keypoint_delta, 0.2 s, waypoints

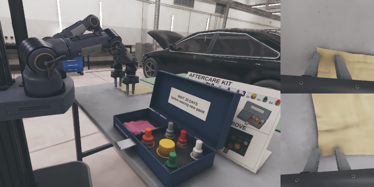R -56 382 1149, 0 100 0, 87 0 50, 32. L -168 384 1334, 0 100 -1, 80 0 60, 32. Base. Camera 403, 1 32 95, 100 -4 0

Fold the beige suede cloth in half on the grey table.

R500507500 L499506500501501501501501501 B500500500
